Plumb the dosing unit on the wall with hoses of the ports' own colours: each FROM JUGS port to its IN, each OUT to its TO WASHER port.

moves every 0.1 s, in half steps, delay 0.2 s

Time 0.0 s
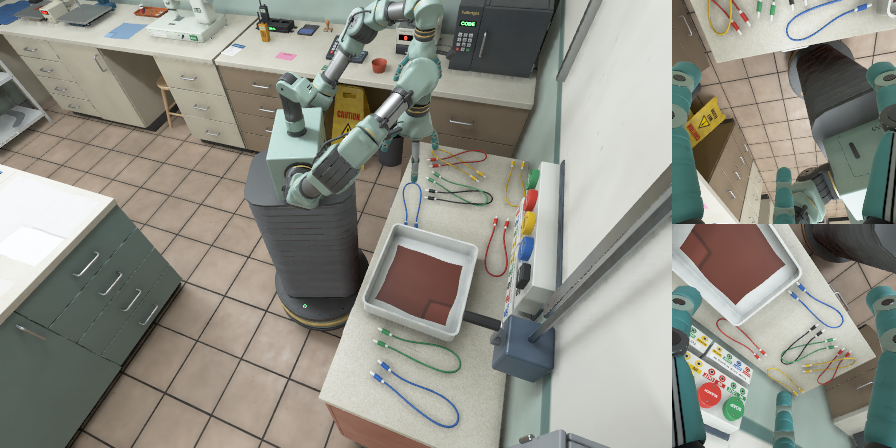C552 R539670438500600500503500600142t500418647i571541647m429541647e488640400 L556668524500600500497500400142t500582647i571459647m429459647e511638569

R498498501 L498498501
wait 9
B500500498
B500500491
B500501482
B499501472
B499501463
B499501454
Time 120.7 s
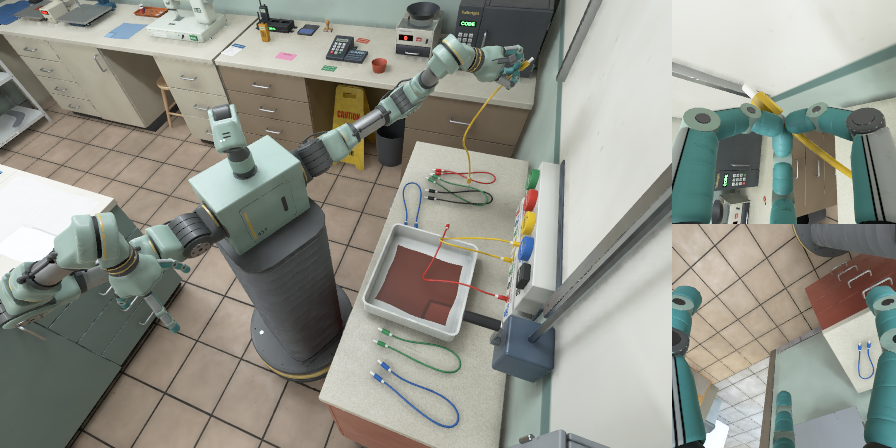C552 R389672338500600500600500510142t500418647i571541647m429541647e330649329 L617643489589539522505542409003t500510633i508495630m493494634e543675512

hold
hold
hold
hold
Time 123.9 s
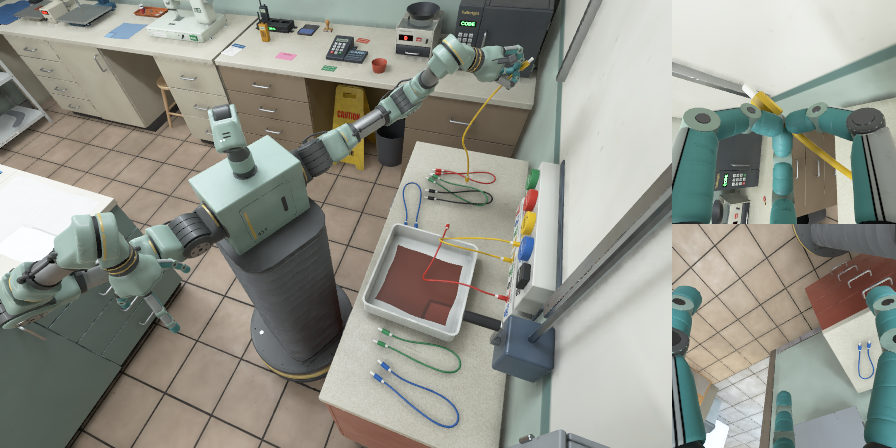C552 R389672338500600500600500510142t500418647i571541647m429541647e330649329 L617643489589539522505542409003t500510633i508495630m493494634e543675512

hold
L495504494499500502500
L493512488500502506500
L489528472498506514500
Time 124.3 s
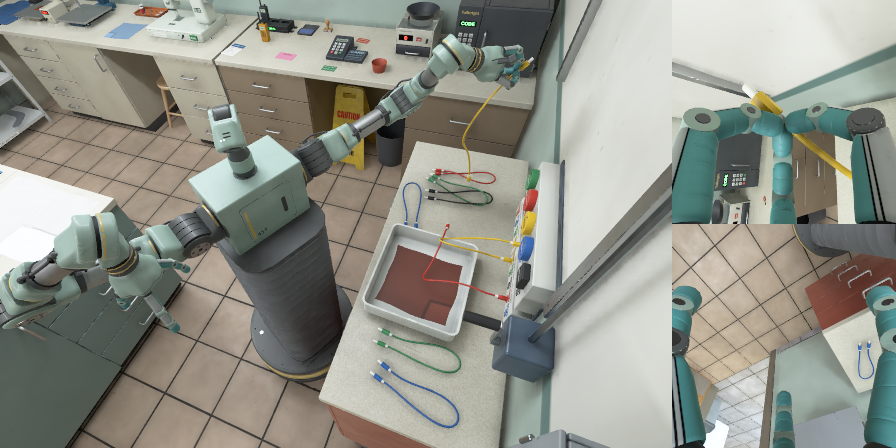C552 R389672338500600500600500510142t500418647i571541647m429541647e330649329 L617643489589539522505542409003t500510633i508495630m493494634e543675512

L487542459498508522500
L483560443495512530500
L479574429496516536500
L475590414496520543500
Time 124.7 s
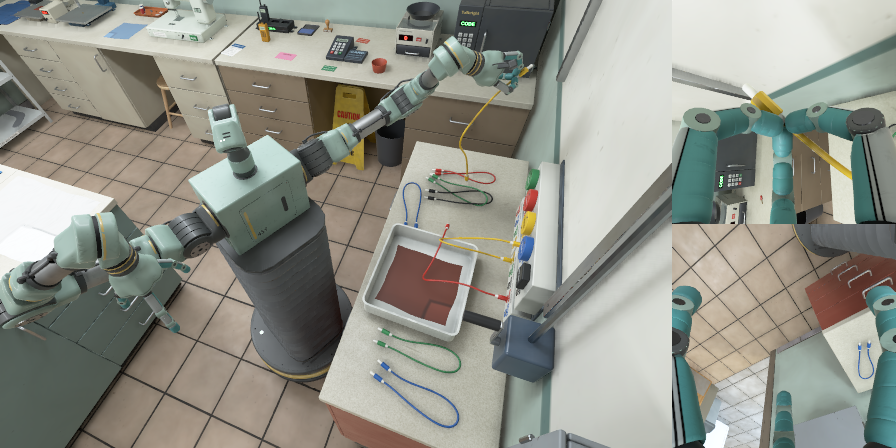C552 R389672338500600500600500510142t500418647i571541647m429541647e330649329 L616647486587544520500541409003t500510633i508495630m493494634e543675512

L471600406497522547500
L461606407498524543500
L449602418499528533500
L430592440499534516500
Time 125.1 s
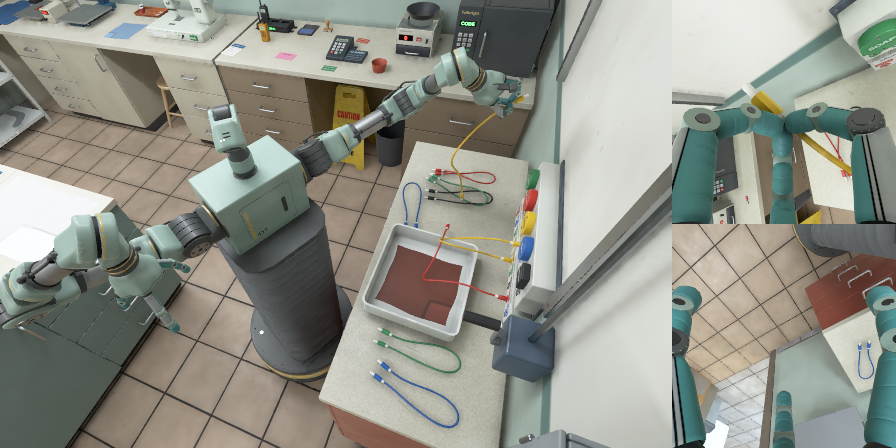C552 R389672338500600500600500510142t500418647i571541647m429541647e330649329 L613661473577562511483537409003t500510633i508495630m493494634e545675509

L413582462498538501500
L397572482496542486500
L390566497493544475500
L397564503491544472500e415590598
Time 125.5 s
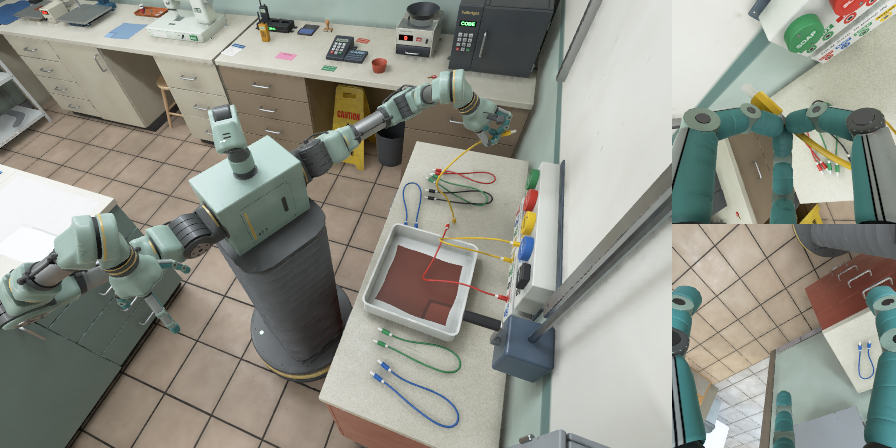C552 R389672338500600500600500510142t500418647i571541647m429541647e330649330 L604677461569572499463534414003t500510633i508495630m493494634e543679513

L410570501491540474500
L436580485492532485500
L461594468495524496500
L492606448500514508500
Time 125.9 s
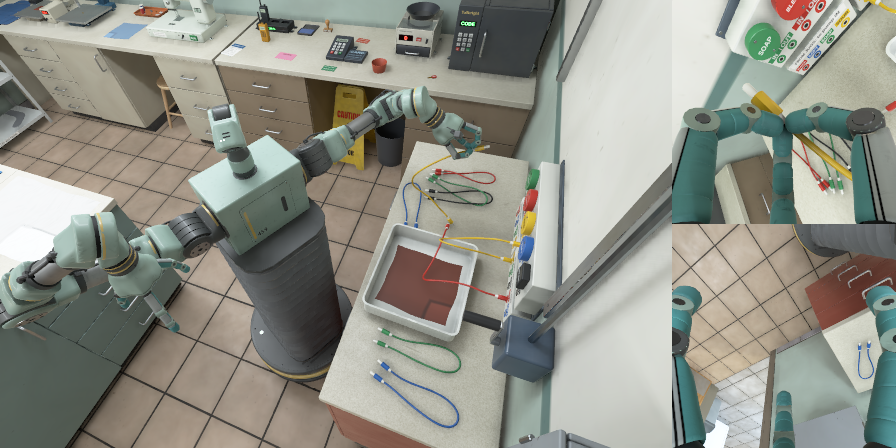C552 R389672338500600500600500510142t500418647i571541647m429541647e330649330 L588688460576561479449537422003t500510633i508495630m493494634e531692528

L517618434506506516500e522494481
L533628424511500520500
L542632421512496522500
L545634419512494522500
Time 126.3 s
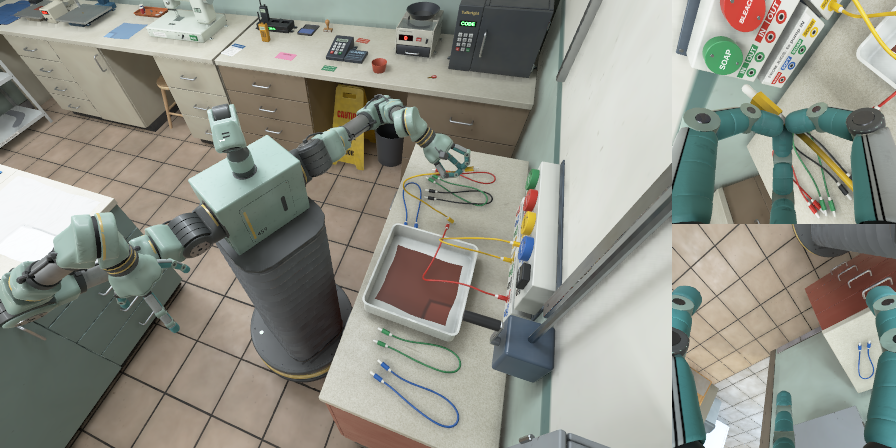C552 R389672338500600500600500510142t500418647i571541647m429541647e330649329 L584705452573562471441536428003t500510633i508495630m493494634e526697532

L548632420512494524500
L554628422512496524500
L561622426510496522500
L565610434509496519500
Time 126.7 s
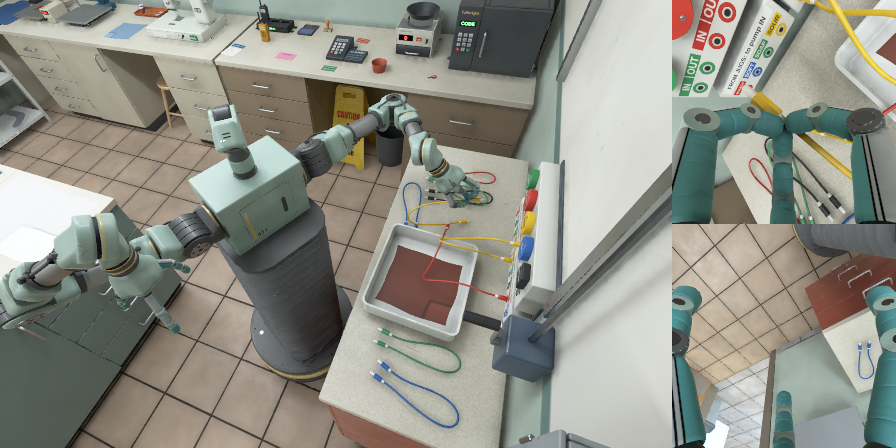C552 R389672338500600500600500510142t500418647i571541647m429541647e330649329 L592727439565572477438533428003t500510633i508495630m493494634e537690521

L567596442506496514500e555480397
L563574454504498509500e542486412
L558556465501498504500
L544536477
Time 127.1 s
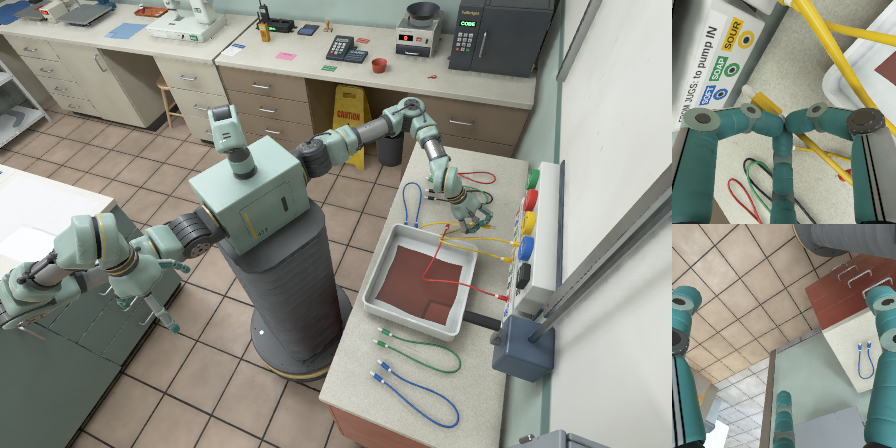C552 R389672338500600500600500510142t500418647i571541647m429541647e330649330 L602746428557581483437530429003t500510633i508495630m493494634e548685505

L534522485
L519508491500500500500
hold
hold
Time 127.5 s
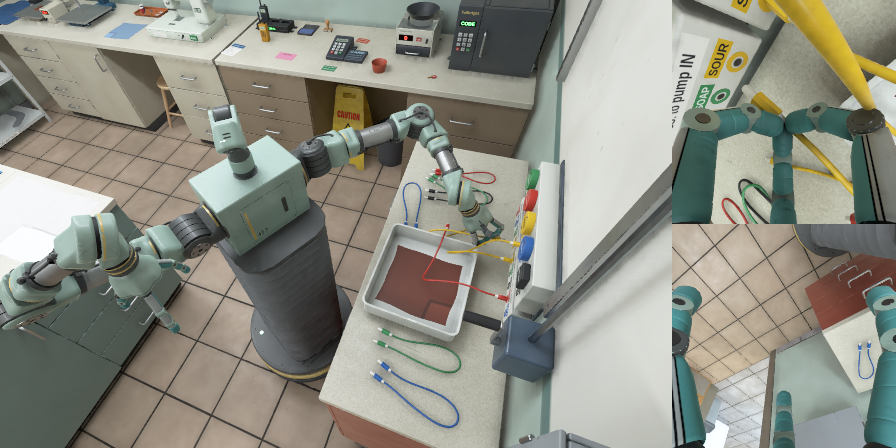C552 R389672338500600500600500510142t500418647i571541647m429541647e330649330 L610754423555582484436529428003t500510633i508495630m493494634e552684495

hold
hold
L500500500
L505502497499500498500
L510508495497502495500
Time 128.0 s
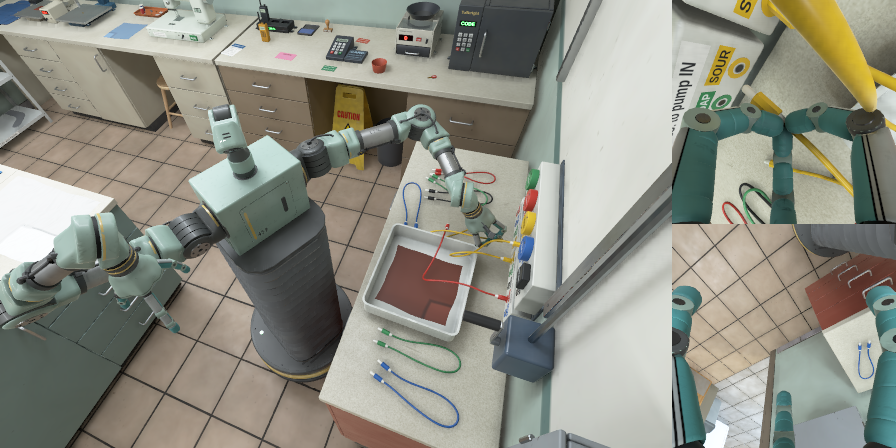C552 R389672338500600500600500510142t500418647i571541647m429541647e330649330 L612755423555582484436529428003t500510633i508495630m493494634e553684494

L513510491496504493500
L513510491
L510508493497504495500
L507504496499502496500
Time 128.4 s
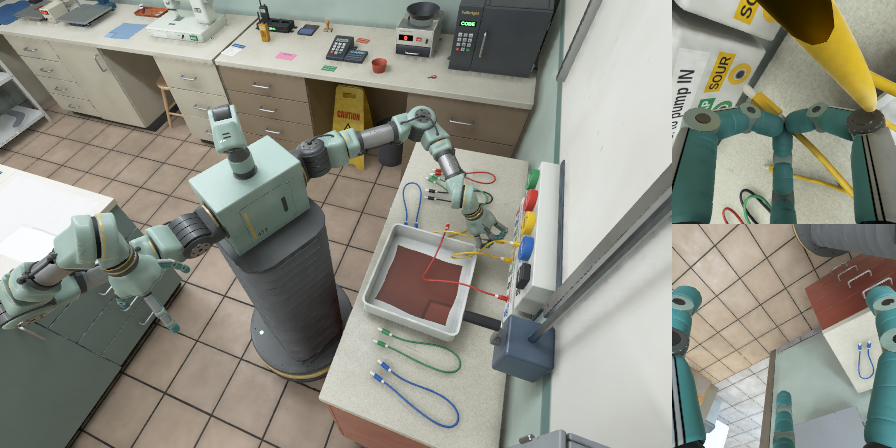C552 R389672338500600500600500510142t500418647i571541647m429541647e330649330 L614757422557580482436529429003t500510633i508495630m493494634e553685493

hold
hold
hold
hold
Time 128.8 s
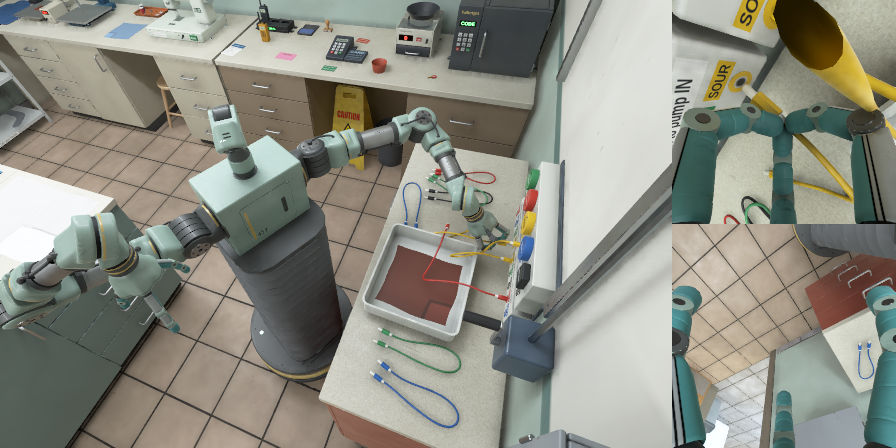C552 R389672338500600500600500510142t500418647i571541647m429541647e330649330 L615758421558579481436530429003t500510633i508495630m493494634e554686492

hold
L501496498
L505496497
L507496496
L509498496
L509496496
L511496497
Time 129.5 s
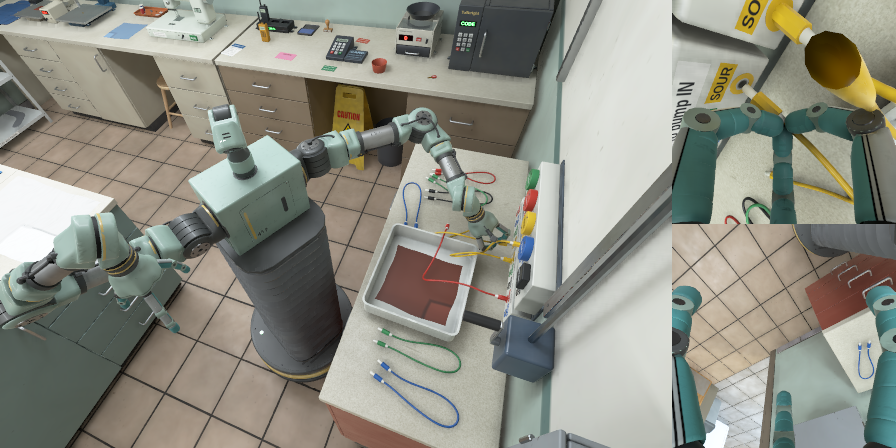C552 R389672338500600500600500510142t500418647i571541647m429541647e330649330 L616758420558579481436530429003t500510633i508495630m493494634e554686491

L509492496
L507488498
L507484498
L507484496
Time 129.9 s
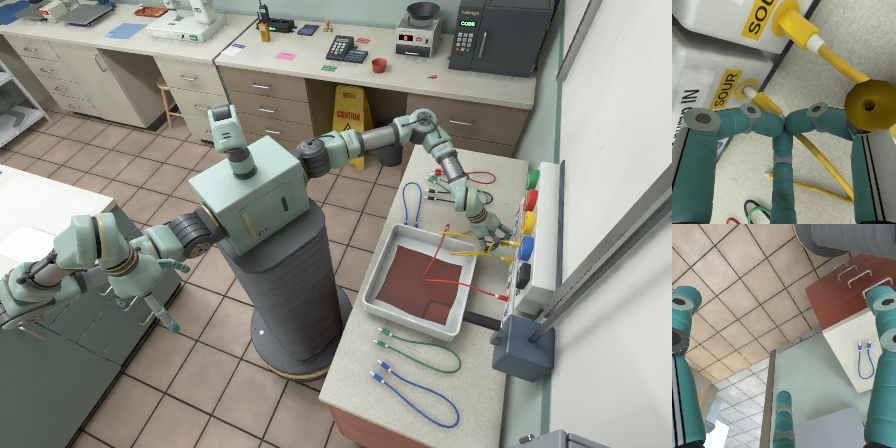C552 R389672338500600500600500510142t500418647i571541647m429541647e330649330 L617758420558579481436530430003t500510633i508495630m493495634e554686490

L507486498t500495497m508506494
L507486498t500494497i499501499
Li498501499m509507493
L504492499t500493496i497502498m510507492
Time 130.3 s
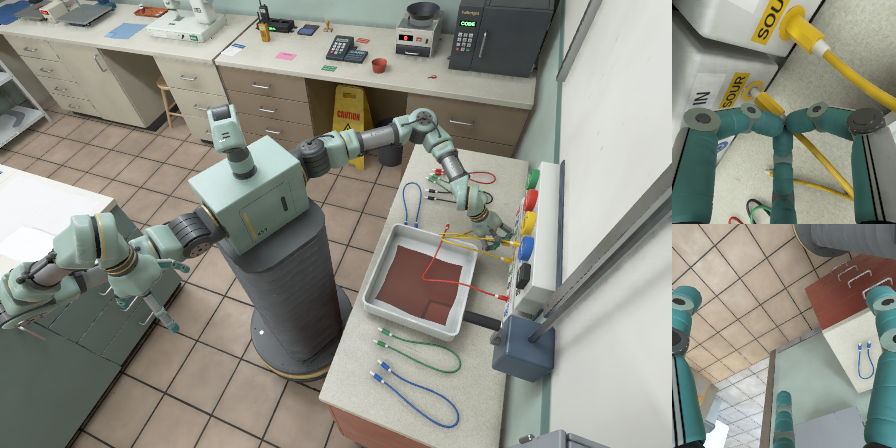C552 R389672338500600500600500510142t500418647i571541647m429541647e330649329 L618756420558579481436530429003t500510633i508495630m493495634e554685490

Lm511508491
Lt500492495i497502498m512508491
Li496502497m512509490
Lt500491494i495502497m513509489
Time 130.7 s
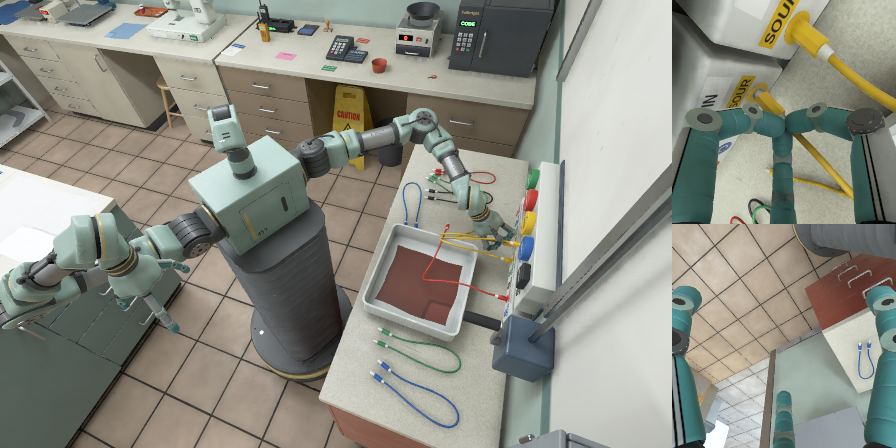C552 R389672338500600500600500510142t500418647i571541647m429541647e330649329 L618755419558579481436530429002t500510633i507496629m493494634e554685490

Lm514510489
hold
Li495502496
Lm514510488
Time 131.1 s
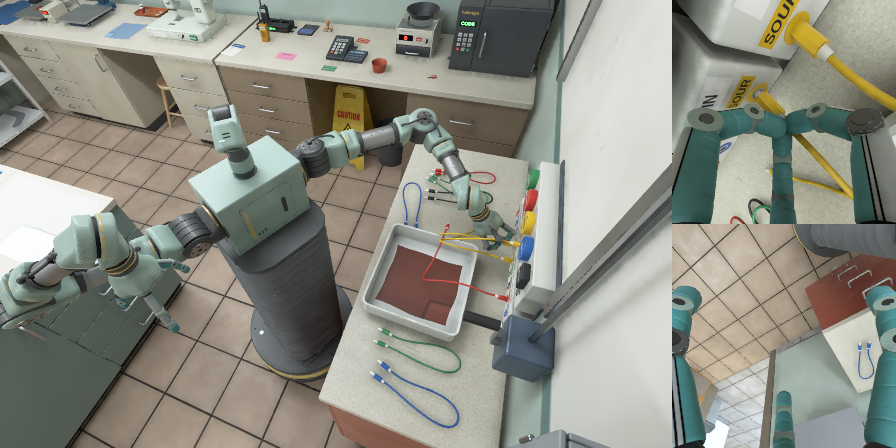C552 R389672338500600500600500510142t500418647i571541647m429541647e330649330 L618755419558579481436530429002t500510633i507497629m493494634e554685490

L502496501499500498500
L507496498496500493500
L512496495496500486500
L519496493493500481500
L521496492493500481500
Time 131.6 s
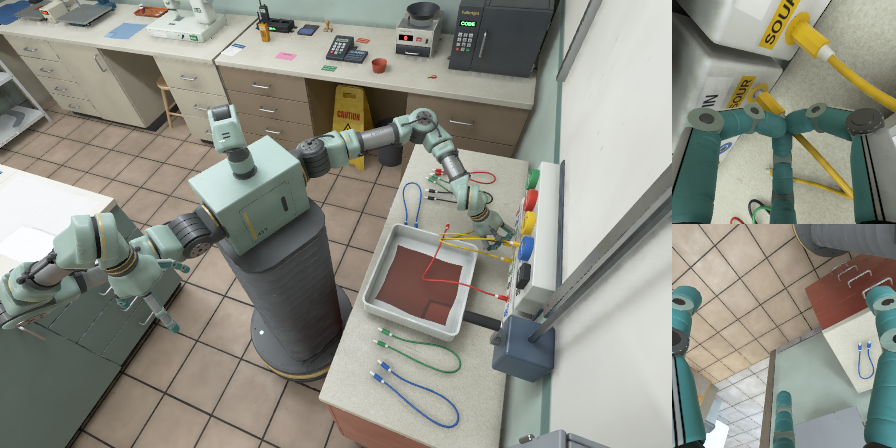C552 R389672338500600500600500510142t500418647i571541647m429541647e330649329 L618755419559578481437531429001t500510633i507497629m493494634e554685490

L526496489492500483500t500490494
L529494488
L534494485496500491500
L532492484
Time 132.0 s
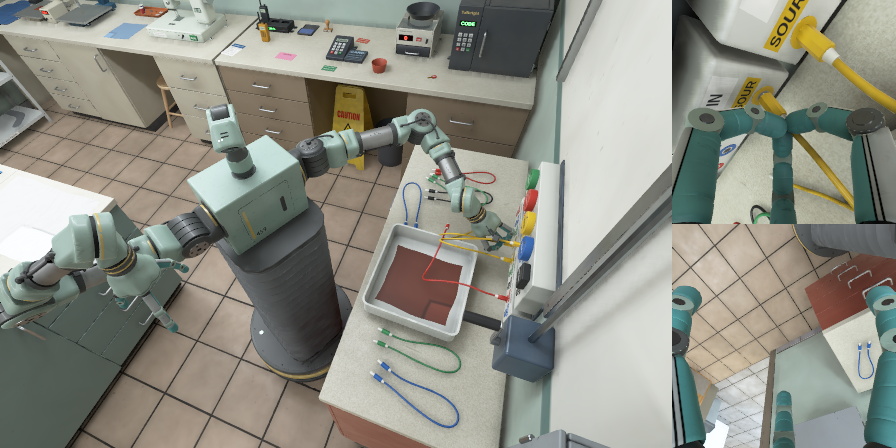C552 R388672338501600500600499510142t500418647i571541647m429541647e330649329 L620755419566572479440534428002t500510633i506497629m493494634e554687491

hold
hold
L529492486
hold
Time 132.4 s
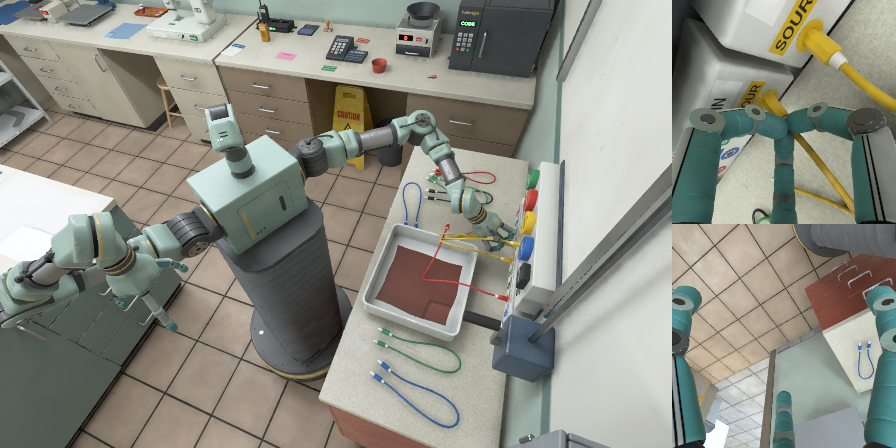C552 R388672338501600500600499510142t500418647i571541647m429541647e330649329 L621755419567571479440535428002t500511633i505497628m491495633e554687490

hold
hold
hold
L523492486
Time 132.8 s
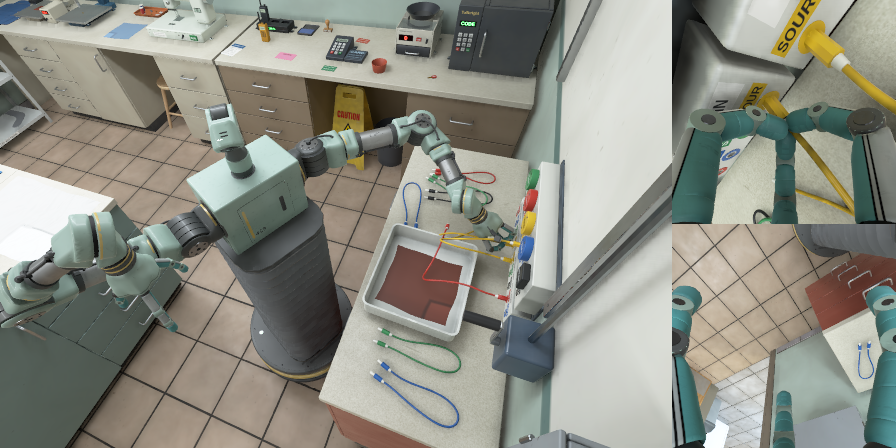C552 R388672338501600500600499510142t500418647i571541647m429541647e330649329 L621755418567571478440535428002t500511633i505497628m490496633e554687489

L515494490
L506494493
L496496499e497496510
L489496501e496496513
L489496503e497496510
L491496502498500499500e498498506
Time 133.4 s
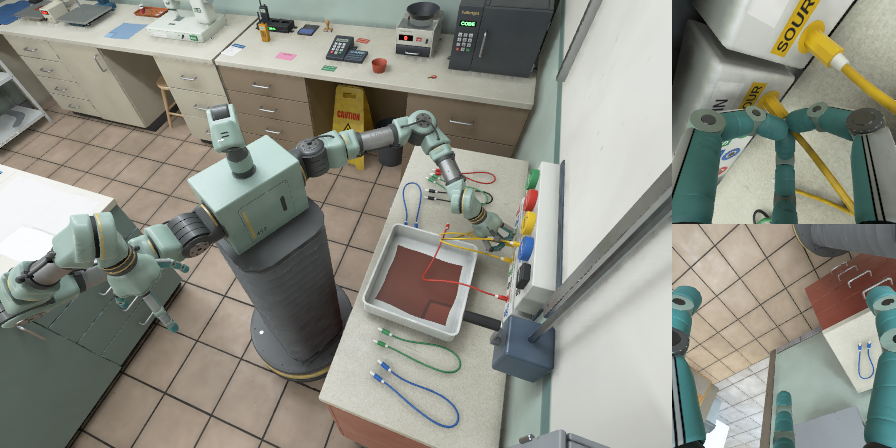C552 R389672338500600500600500510142t500418647i571541647m429541647e330649329 L621755418568570478440535428002t500510634i505497628m490495633e554687490

Le499500502
hold
hold
hold
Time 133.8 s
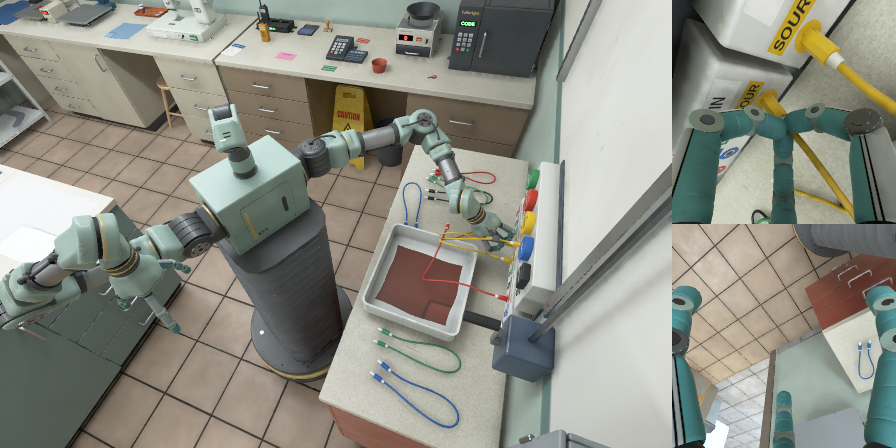C552 R390672338500600500600500510142t500418647i571541647m429541647e330649329 L620755418568570478440535428002t500509634i505496629m491494634e554687492

Lt500492493i497502498m514509490
L496496501t500500496i503499500m505504494
Lt500508498i510495503m494497497
Lt500511500i512493504m490495499
Lt500511500m489495499
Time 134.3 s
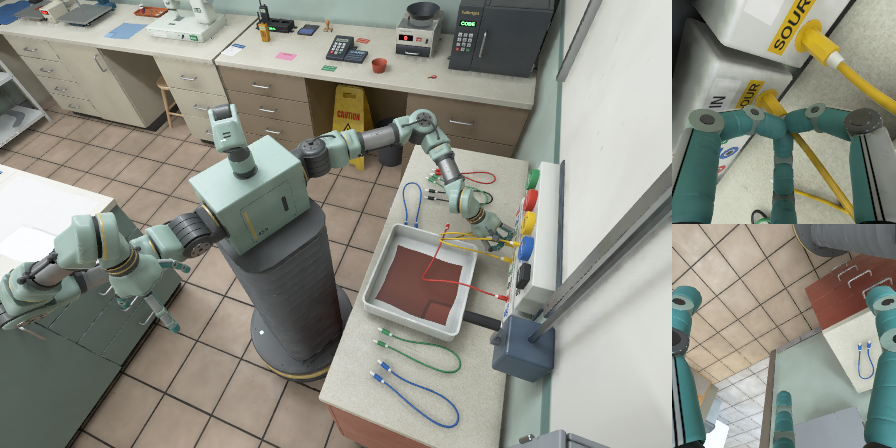C552 R389672338500600500600500510142t500418647i571541647m429541647e329649329 L620755419568570478440535428002t500510634i506496629m492495634e554687492

Lt500505500m493497501
Lm498499500
hold
hold
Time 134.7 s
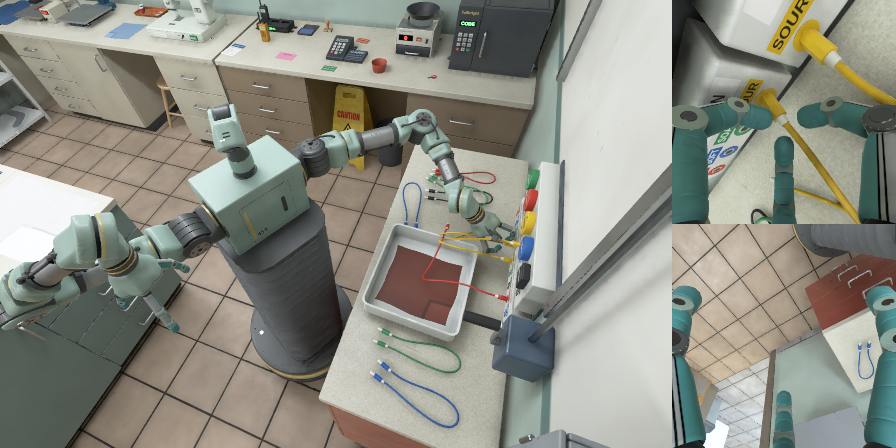C552 R389672338500600500600500510142t500418647i571541647m429541647e329649329 L620755419568570478440535428026t500521633i517490633m482490632e554687492

L500496500
L502496501
hold
L500494500
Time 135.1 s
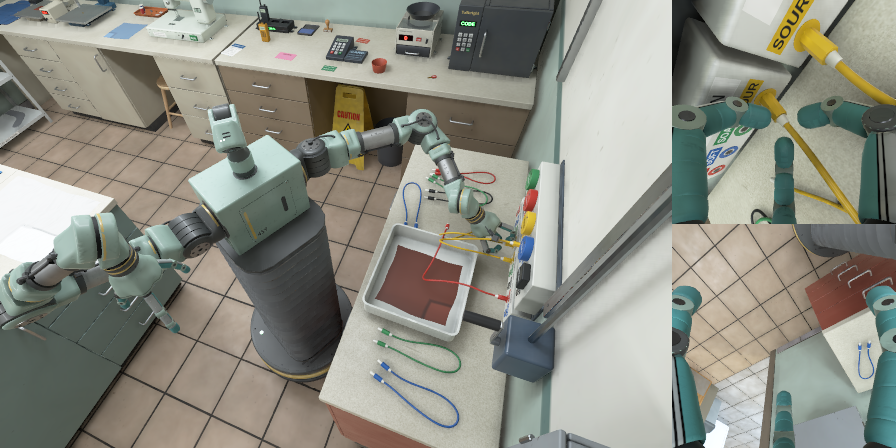C552 R389672338500600500600500510142t500418647i571541647m429541647e329649329 L620755419568570478440535428026t500521633i518490633m482490632e554687492

L496494501
L491486502
L486478506
L479466508
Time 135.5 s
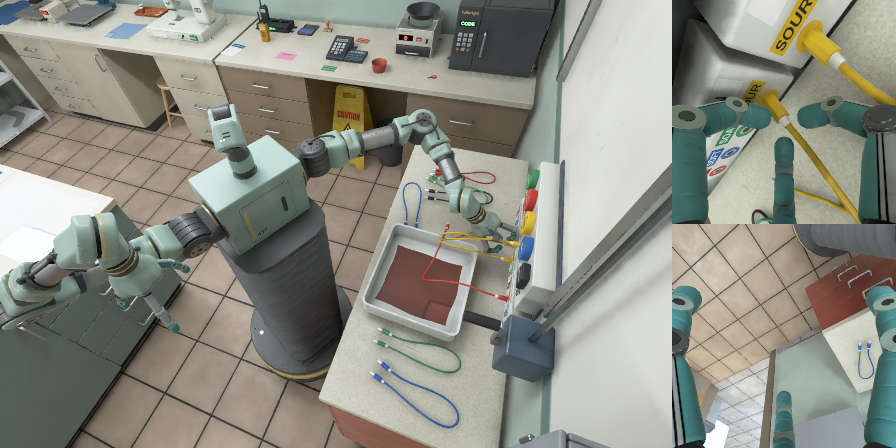C552 R389672338500600500600500510142t500418647i571541647m429541647e330649329 L620755418568570478440535428026t500521633i518490633m482490632e554687492

L469456512
L460444515
L451434517
L453432518
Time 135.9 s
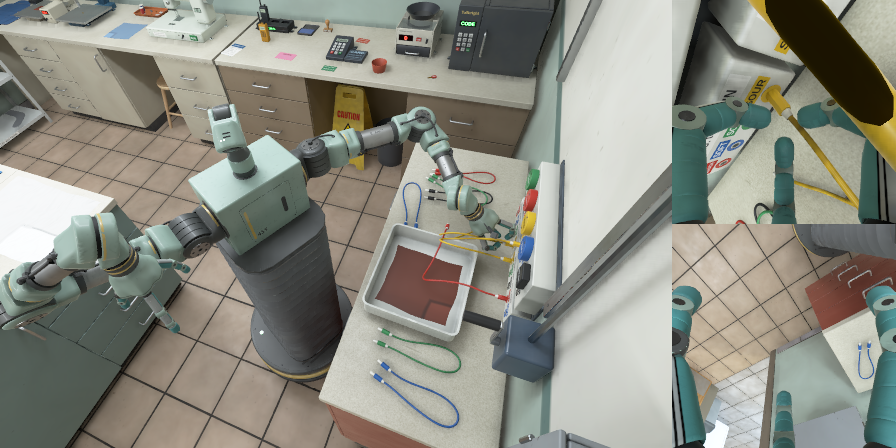C552 R389672338500600500600500510142t500418647i571541647m429541647e330649329 L618751419568570478440535428026t500521633i518489633m482490632e553686495

L458442515
L469458512
hold
L491488504
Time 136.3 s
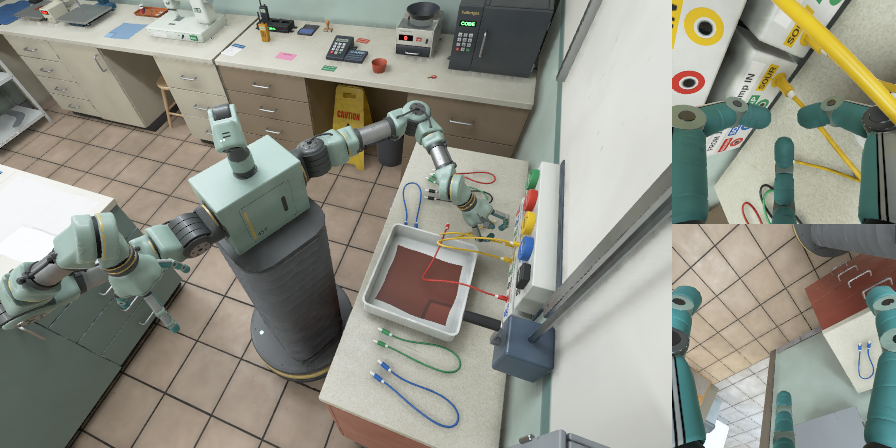C552 R389672338500600500600500510142t500418647i571541647m429541647e330649329 L611741422568570477440535428026t500521633i518489633m482490632e550685501

hold
hold
hold
L500492506507506498500
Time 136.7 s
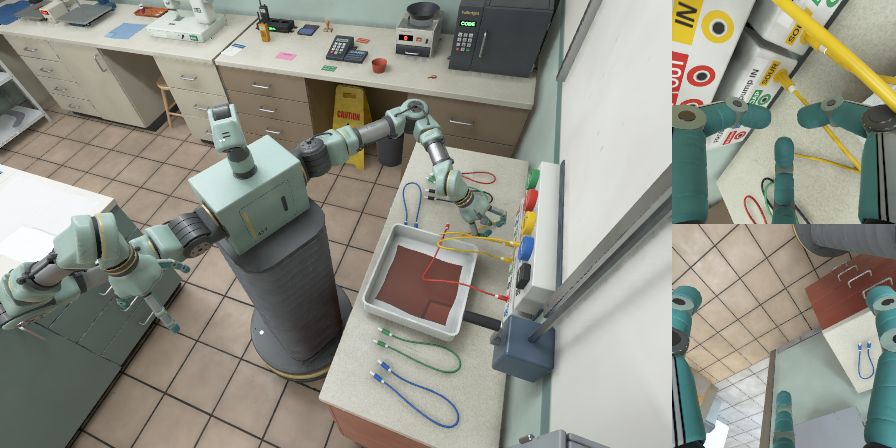C552 R389672338500600500600500510142t500418647i571541647m429541647e330649329 L609738422568570478440535428026t500521633i518489633m482490632e549684502

L504488514516516496500
L509478526531530493500
L514472537547544489500
L517468549563558485500
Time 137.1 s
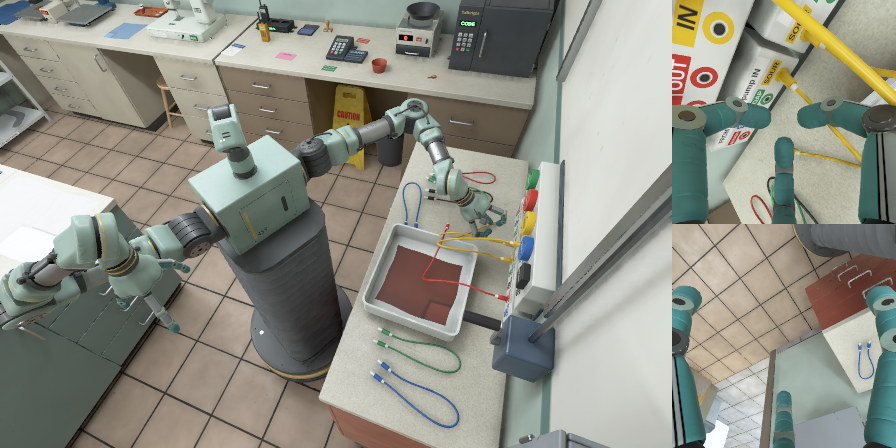C552 R389672338500600500600500510142t500418647i571541647m429541647e330649329 L609738423568570478438539432026t500521633i518489633m482490632e549684503

L520472554573568484500
L520476558580576484500
L522484561582578484500
L523490563584580485500
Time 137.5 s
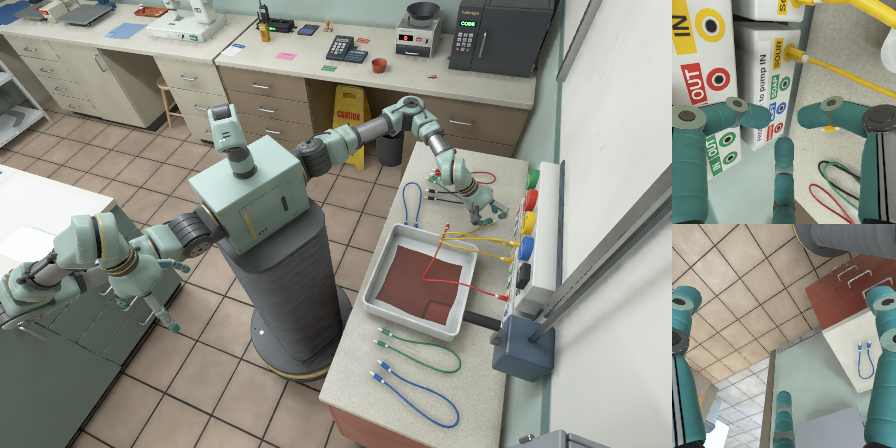C552 R389672338500600500600500510142t500418647i571541647m429541647e330649329 L612733431567572481426561471026t500521633i518489633m482490632e547684507

L525494564583582487500
L523496563583582487500
L524500561582584489500
L519508556581584488500
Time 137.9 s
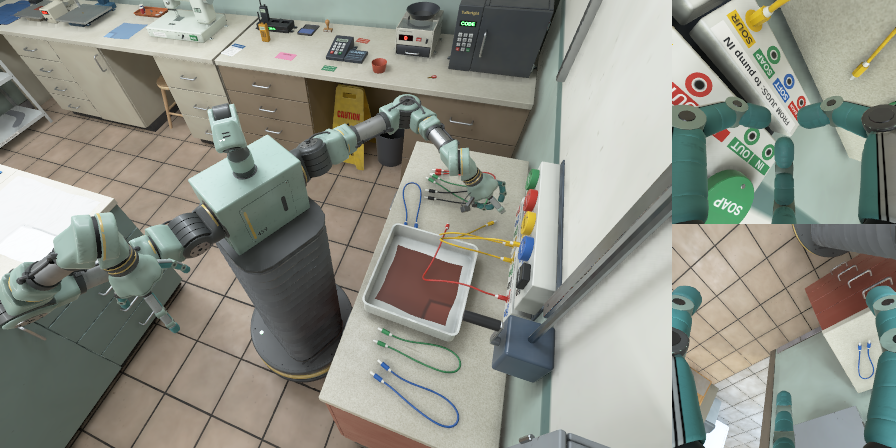C552 R389672338500600500600500510142t500418647i571541647m429541647e330649329 L616732441565575486432565533026t500521633i518489633m482490632e545685511

L517516549580584490500
L512530537579584492500
L509542526581586495500
L506554516580586496500
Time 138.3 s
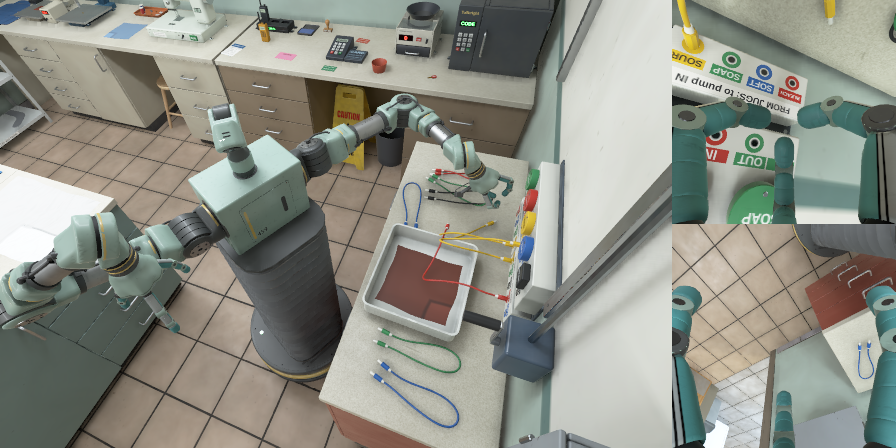C552 R389672338500600500600500510142t500418647i571541647m429541647e330649329 L620734450563577490463542583026t500521633i518489633m482490632e543686514

L502560513578586496500
L501564511578588498500
Re504500499 L501564511578588498500e513498479
L503564511577588500500
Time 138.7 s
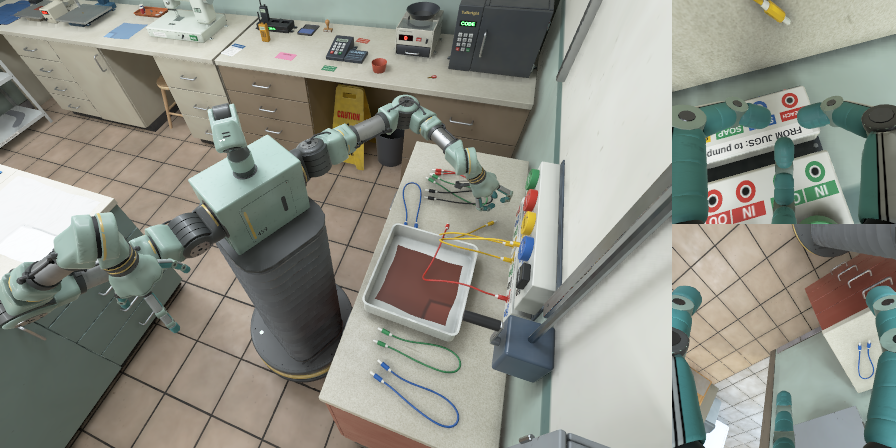C552 R389672338500600500600500510142t500418647i571541647m429541647e330649329 L621743453561579494508501600026t500521633i518489633m482490632e543687513

L504562509575588501500
L503562511574588503500
L501564511574588505500
L501564511569582506500
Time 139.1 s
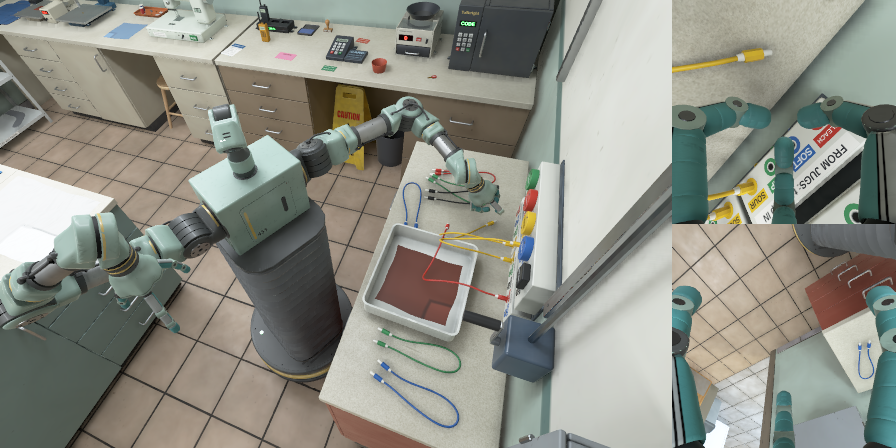C552 R389672338500600500600500510142t500418647i571541647m429541647e330649329 L622754454559580499553462576026t500521633i518489633m482490632e545687510

L500562508561574505500
Re501500498 L500558506549558504500e514516473
L499552504535544502500e514516475
L498540501522528502500e511512478
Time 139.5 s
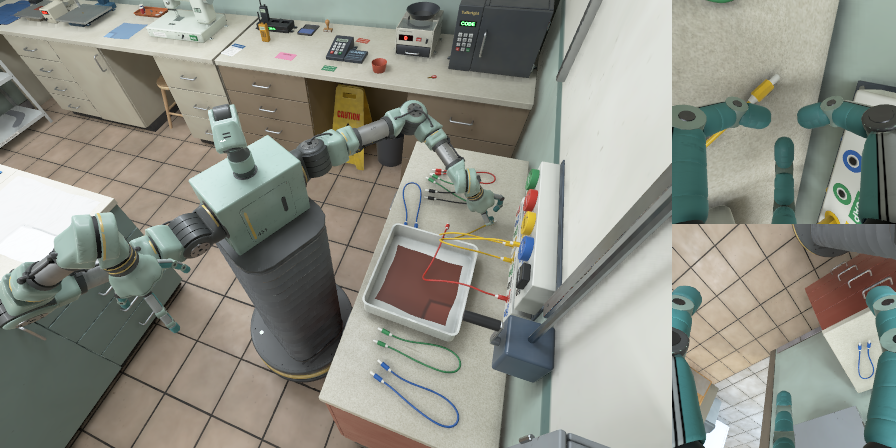C552 R389672338500600500600500510142t500418647i571541647m429541647e330649329 L622765456557582503578444528026t500521633i518489633m482490632e548687505

L498528501512516501500e507508483
hold
hold
hold
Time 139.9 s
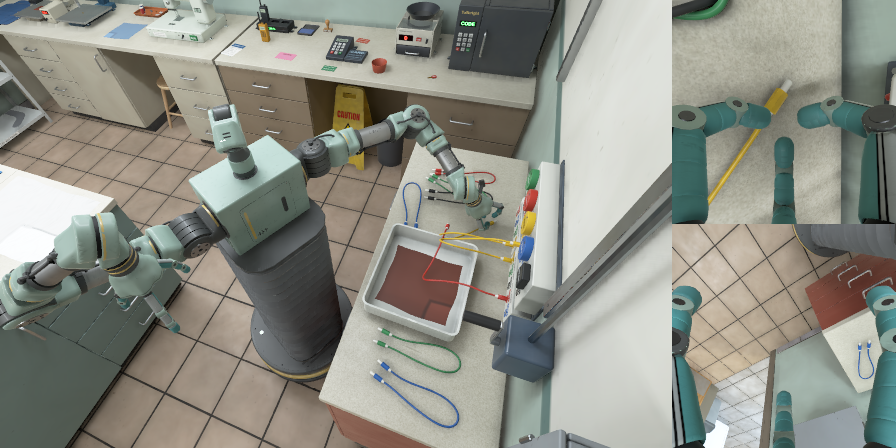C552 R389672338500600500600500510142t500418647i571541647m429541647e330649329 L622772456557582505582443508026t500521633i518489633m482490632e550689502

hold
L498498501
L498502501
L498506501
L496508499
L496510499
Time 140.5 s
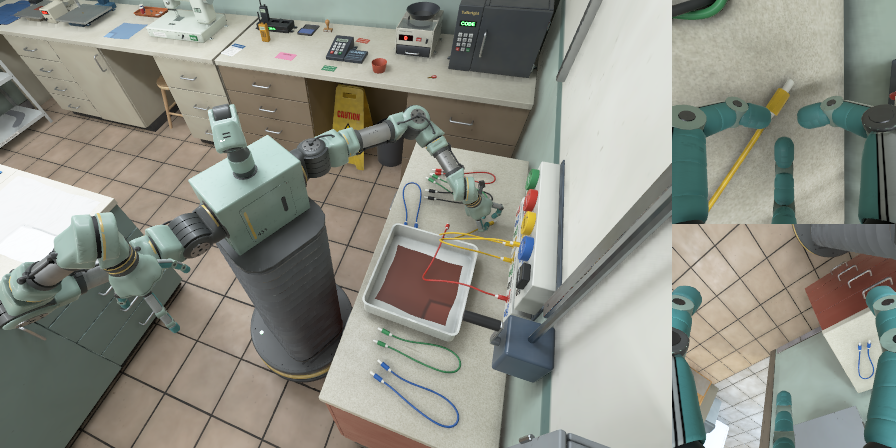C552 R389672338500600500600500510142t500418647i571541647m429541647e330649329 L622772456557582505582443507026t500521633i518489633m482490632e550690502

L496510499501498498500
L496512501
L496512501
L496512501
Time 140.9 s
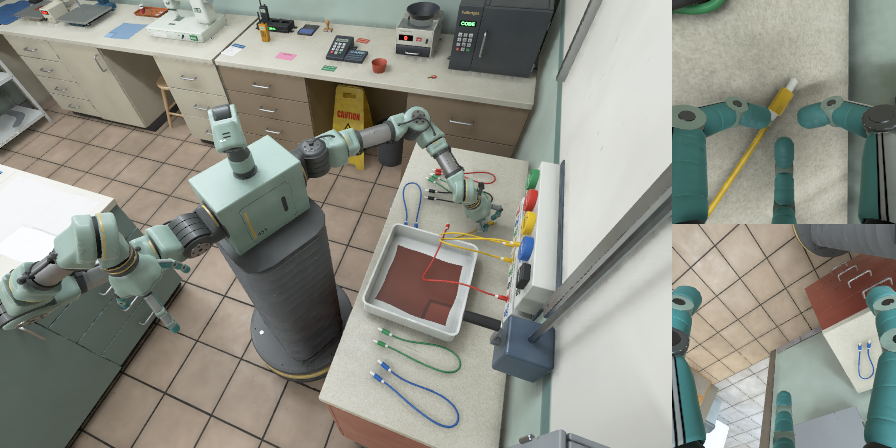C552 R389672338500600500600500510142t500418647i571541647m429541647e330649329 L622774456557582505582443507026t500521633i518489633m482490632e550690501

L498510501
L498510501
L498510501
L498512499
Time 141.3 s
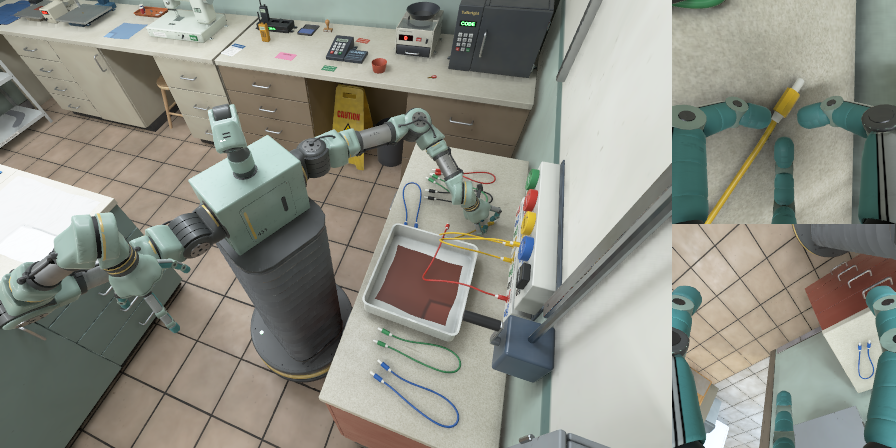C552 R389672338500600500600500510142t500418647i571541647m429541647e330649329 L622777456557582506581442508026t500521633i518489633m482490632e551691500

L498512499
L498512499
L498510501
L498508501
